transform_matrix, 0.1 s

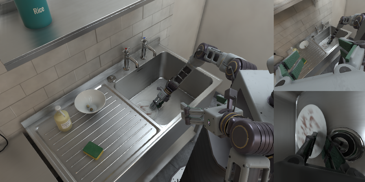R 385 -572 29, 60 34 -73, -63 -36 -69, 26. L 322 64 859, 24 -80 -55, -96 -28 -1, 112. Camera 523 494 1414, 0 -66 -75, -100 -1 1
right matrix: 0.496 -0.632 0.596 0.385 -0.868 -0.361 0.340 -0.572 0.000 -0.686 -0.727 0.029; gripper: 0.026
left matrix: 0.143 -0.961 0.236 0.322 -0.535 -0.276 -0.798 0.064 0.833 -0.012 -0.554 0.859; gripper: 0.112

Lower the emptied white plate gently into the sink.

right matrix: 0.490 -0.638 0.594 0.368 -0.872 -0.360 0.332 -0.582 0.002 -0.680 -0.733 0.038; gripper: 0.028
left matrix: 0.142 -0.961 0.237 0.321 -0.534 -0.276 -0.799 0.064 0.833 -0.013 -0.553 0.859
